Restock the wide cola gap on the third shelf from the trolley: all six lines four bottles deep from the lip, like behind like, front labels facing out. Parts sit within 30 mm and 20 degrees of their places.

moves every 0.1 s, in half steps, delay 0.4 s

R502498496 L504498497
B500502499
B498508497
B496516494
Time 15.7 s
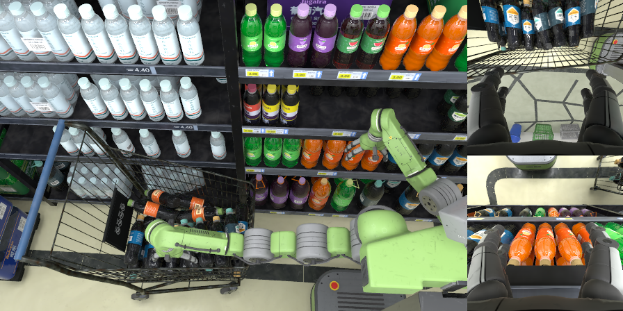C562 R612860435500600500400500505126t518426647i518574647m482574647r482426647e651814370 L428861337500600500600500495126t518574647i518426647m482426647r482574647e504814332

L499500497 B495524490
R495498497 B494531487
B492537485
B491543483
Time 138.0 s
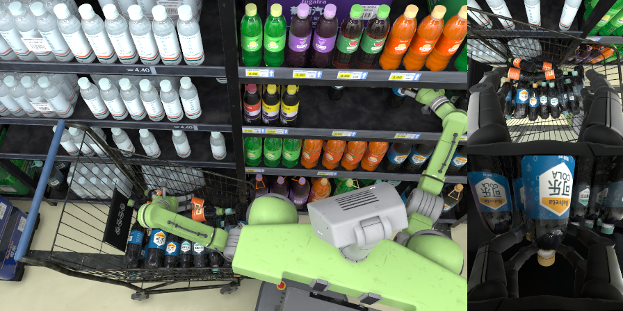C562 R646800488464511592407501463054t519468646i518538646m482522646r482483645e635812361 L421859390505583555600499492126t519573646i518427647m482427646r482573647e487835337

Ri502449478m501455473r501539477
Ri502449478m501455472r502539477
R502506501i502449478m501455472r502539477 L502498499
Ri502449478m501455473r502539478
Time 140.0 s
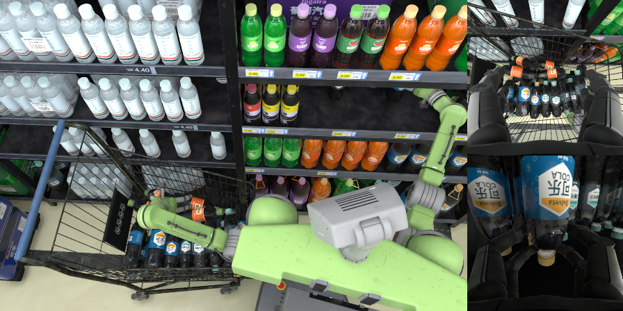C562 R646801494464512593407500464054t519468646i518538646m482522646r482483645e636808367 L420859389504584555600500493126t519573646i518427647m482427646r482573647e487835337

R501498496t500522494i501469492m501472488r501523490 L503502497499504502500t500494501i500505500m500505500r500496500
Rt500502500i500497500m500497500r500503500 L507510496499512502500t500488501i500511500m500511500r500490500
Rt500499500i500501500m500501500r500499500 L514520496499522504500t500488500i500512500m500512500r500489499
Rt500499500i500501500r500499500 L521530498500534506500t500491500i500511500m500511500r500490500
Rt500499499m500500499r500499499 L528540497500544508500t500495500i500511500m500511500r500489500
Rt500498500i500501500m500501500r500498500 L532546497500550508500t500496500i500511500m500511500r500489500
Rt500495500i500504500m500509500r500490500 L535548495499554510500t500496500i500510500m500510500r500489500
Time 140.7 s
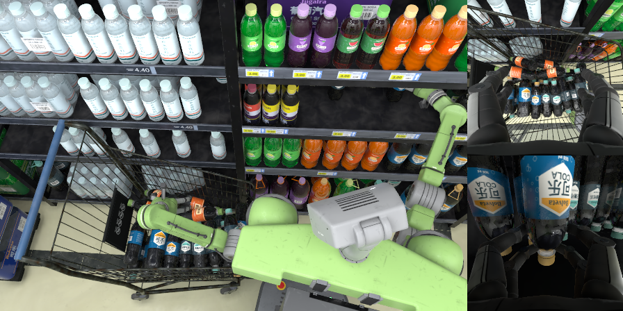C562 R646801494464512593407500464058t519466646i518540646m482524647r482481646e636808367 L421860389506584554599501487112t519564647i518436647m482435647r482566647e487835337

Rt500495501i500505501m500515500r500484501 L534548497499554512500t500494500i500504500m500505500r500496500
R503498488t500498501m500511500r500486501 L534550497499556512500t500492500i500503500m500504500r500496500
R510496472t500501500m500505500 L534550497501556513500t500499500i500504500m500504500r500496500
R513494454t500503500i500499500r500496500 L537548496501554513500t500489500i500523498m500523498r500477498
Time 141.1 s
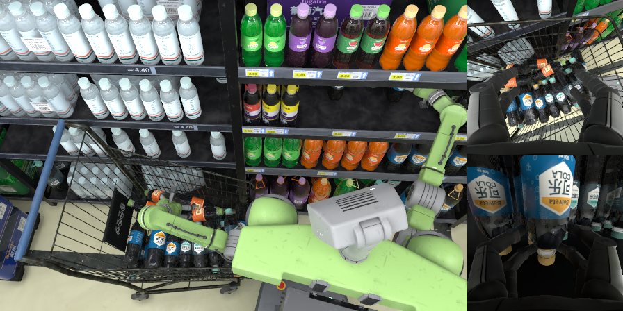C562 R646801494464512593407500464064t519463646i518543646m482527646r482477646e636808367 L428870388519585549587508452088t519555647i518451647m482450647r482551647e488837338

R510490436i500497500 L535546495499554512500t500499500i500501500m500501500r500499500
R500488419i500495500 L535546495499554510500t500498499m500495500e508508508
R484492400i500495500 L535546495499556510500m500489500e508506508
R472496386i500495500e485532456 L535544495499556510500e510502507
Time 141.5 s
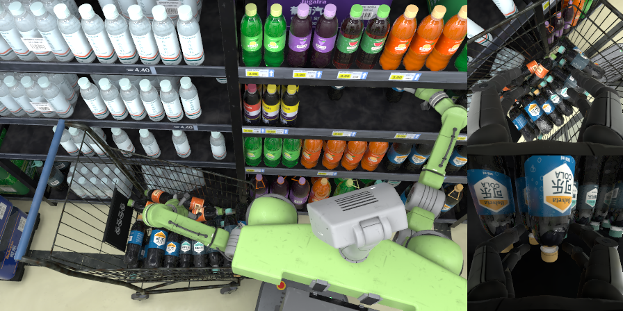C562 R647800490464512593407500464069t519461647i518547647m482537646r482464647e636809365 L435880388528587540564514424079t519550647i518455647m482455647r482546647e488840339

R466500378i500495500 L533542495498556508500m500498500e510506507
R463500373e477536448 L535540493498554508500i500499500e510504507
R463502371e456546405 L535540493498556506500e512508508
R447502394499504502500e474520445 L535534495501556504500e510502507
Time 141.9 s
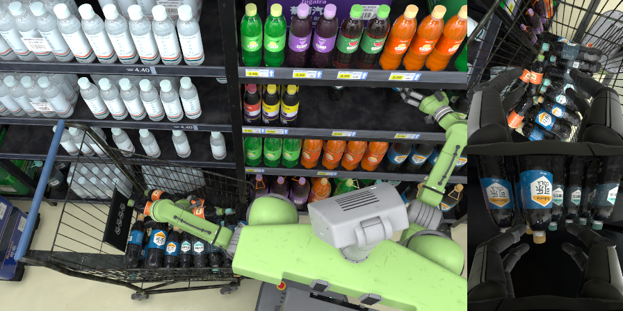C562 R646799473465512593407500464063t519463647i518542647m482537646r482463647e634818354 L442890387535590527528517406074t519546646i518455647m482455647r482545647e490842340

R411516433496514501500e430530418 L533534493499556504500e511506505
R381522471494524500500e422520422 L534534491499556504500e513512506
R368524488492528500500 L531534492499556504500e513512504
R369522492490528497500 L533532493498556501500e513508504
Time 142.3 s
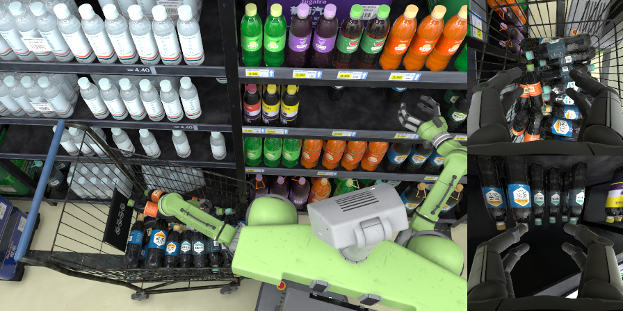C562 R639799447466512593406500465059t519463647i518538647m482537646r482463647e625828335 L450899386538592510487516402075t519546646i518455647m482454647r482546647e493843341

R371524493490528497500 L535530493498556501500e515510504
R379524493492526498500 L535528493498556501500
R393520495494524498500 L537528494498556499500
R412516494494522498500 L535528493496556499500
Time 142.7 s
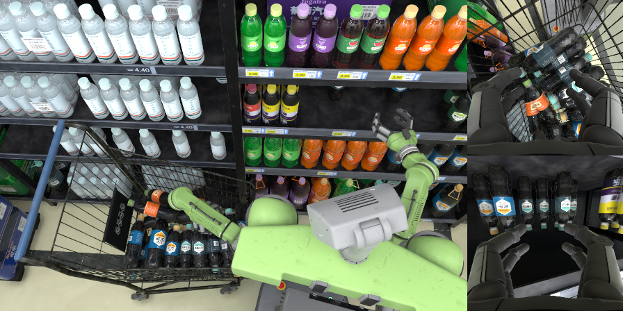C562 R614803442482518597402499482059t519463647i518538647m482537646r482463647e611833319 L456906384537593494449515415075t519546646i518454647m482454647r482546647e495845342

R435510496496516501500 L535530493496556499500
R461506497498510501500 L533528493496552499500
R484502498 L529524494497546497500
R497500495 L524518494499538498500
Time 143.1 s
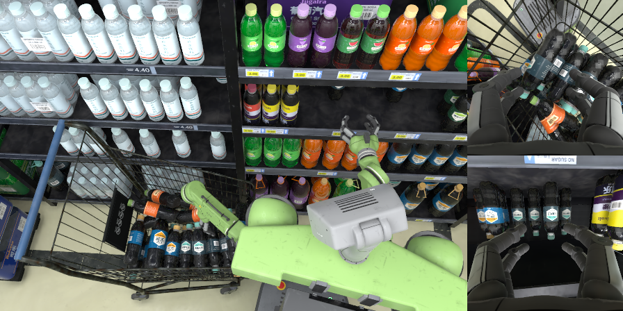C562 R588809441502524597400500502059t519463647i518538647m482538646r482463647e604833315 L464913382530592476416513447075t519546646i518454647m482454647r482546647e500848343

L518512495498528499500
R501498496 L512508495498518499500
L505504497
hold
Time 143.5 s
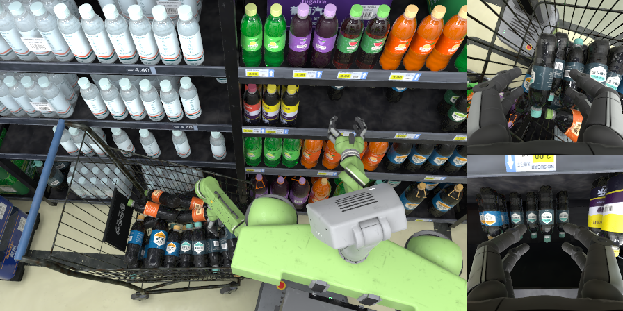C562 R583810441507525597400499507059t519463647i518538647m482538646r482463647e602833317 L469918381522591465404513475075t519546646i518454647m482454647r482546647e503850342

L501498498502500501500
hold
L502498499500500500500
hold
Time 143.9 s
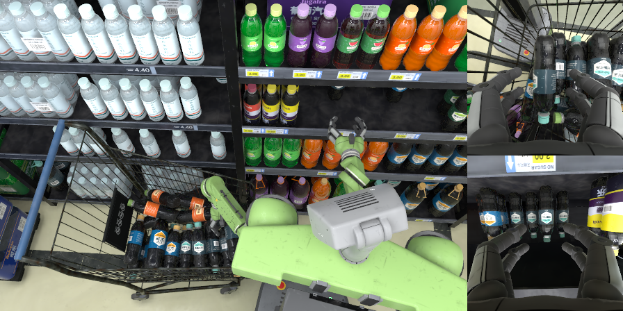C562 R583810441506525597400499507059t519463647i518538647m482538646r482463647e602833317 L471920380518591462402514486075t519546646i518454647m482454647r482546647e504851342

L501498498
hold
hold
L501500498
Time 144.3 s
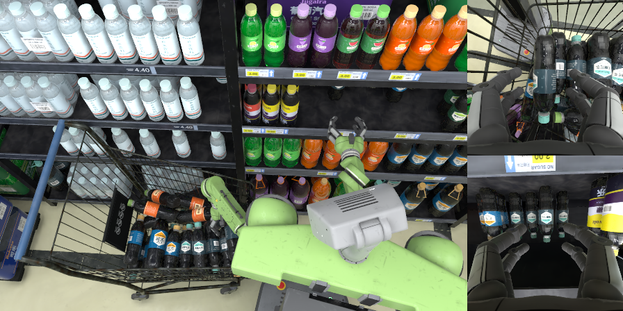C562 R583810441506525597400499507059t519463647i518538647m482538646r482463647e602833317 L471920380518591462402514486075t519546646i518454647m482454647r482546647e504851342

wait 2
L499498498
hold
L501500498
L502514492506500502500
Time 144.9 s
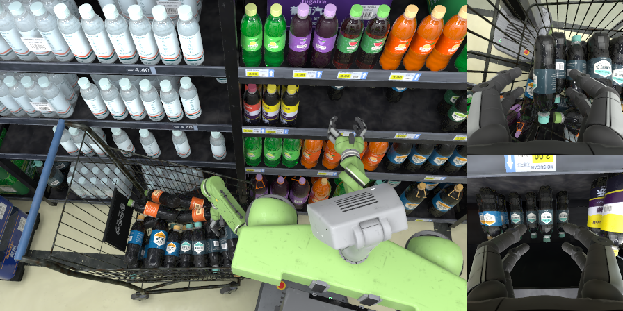C562 R583810441506525597400499507059t519463647i518538647m482538646r482463647e602833317 L471920380518591462402514486075t519546646i518454647m482454647r482546647e504851342

L504530485512500501500
L506546477516498502500
L507556475518496503500
L508560477
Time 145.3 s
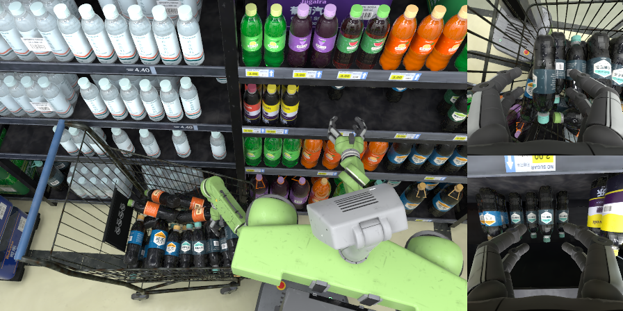C562 R583810441506525597400499507059t519463647i518538647m482538646r482463647e602833317 L471921380518591463402513486075t519546646i518454647m482454647r482546647e504852341

L509554482506500502500
L508542486
L508534488
L507528491
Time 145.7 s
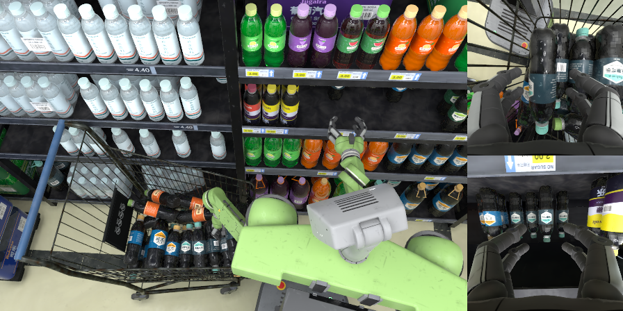C562 R583810440506525597400499507059t519463647i518538647m482538646r482463647e602833317 L472931376518595473402514486075t519546646i518454647m482454647r482546647e508854336

L507524491
L504514493
hold
L501500498
